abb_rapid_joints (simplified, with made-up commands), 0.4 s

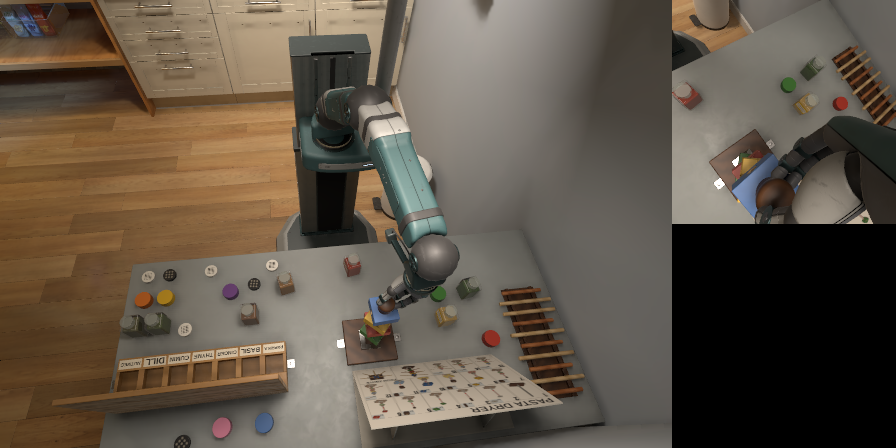R joints -8 42 54 85 -94, 655 52 353, 12 -59 -80, -17 78 -60, 28, tips 16 26 124, 21 68 126, 4 71 126. Torso joints 696. Base. Camera 896 -116 1115, -50 9 -86, 12 99 3
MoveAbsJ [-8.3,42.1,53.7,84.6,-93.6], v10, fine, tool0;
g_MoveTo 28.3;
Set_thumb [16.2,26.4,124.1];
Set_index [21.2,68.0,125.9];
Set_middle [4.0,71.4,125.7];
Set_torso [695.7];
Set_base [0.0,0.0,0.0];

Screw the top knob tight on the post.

MoveAbsJ [-6.2,49.9,40.1,90.1,-45.2], v150, fine, tool0;
g_MoveTo 13.3;
Set_thumb [15.5,31.0,122.9];
Set_index [20.4,60.8,124.2];
Set_middle [4.1,67.3,124.6];
